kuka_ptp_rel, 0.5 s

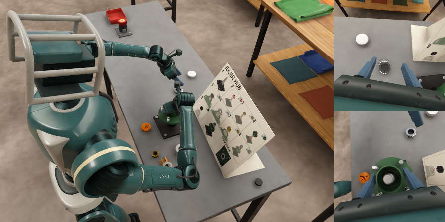R joints 49 10 -57 91 -120 78 -22, 451 95 113, 5 54 -84, 100 -10 0, 72. L joints 58 52 -68 90 -117 52 15, 596 261 100, 53 -23 -82, -39 -92 1, 68. Torso joints 470. Base. Camera -2 -623 1108, 33 55 -77, 87 -49 1

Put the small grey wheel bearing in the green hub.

R: PTP_REL {A1 4.16, A2 7.69, A3 6.11, A4 9.64, A5 7.02, A6 7.63, A7 4.19}
L: PTP_REL {A1 -4.84, A2 0.56, A3 -0.95, A4 -1.02, A5 -2.43, A6 -5.48, A7 -0.08}
L: GRIP(65.3)
